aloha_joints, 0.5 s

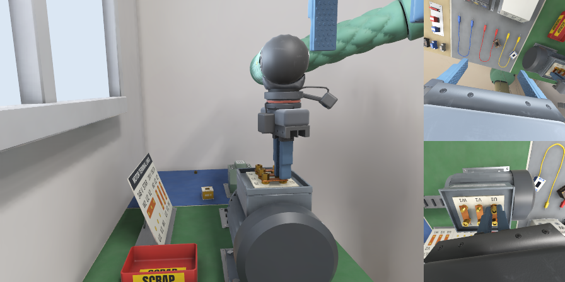R joints 71 31 -87 111 72 -89 -109, 668 -6 231, 0 0 -100, -13 99 0, 12. L joints 81 60 -76 110 88 -97 49, 734 350 432, 0 0 -100, 0 -100 0, 110. Torso joints 871. Base. Camera 861 558 389, -10 -98 -16, -99 11 -3
[1.412, 1.053, -1.318, 1.918, 1.530, -1.701, 0.851, 1.00, 1.236, 0.546, -1.518, 1.930, 1.250, -1.556, -1.894, 0.11, 0.871, 0.000, 0.000, 0.000]

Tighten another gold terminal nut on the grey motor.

[1.411, 1.054, -1.318, 1.917, 1.529, -1.700, 0.850, 1.00, 1.139, 0.535, -1.406, 1.928, 1.195, -1.638, -0.810, 0.00, 0.871, 0.000, 0.000, 0.000]
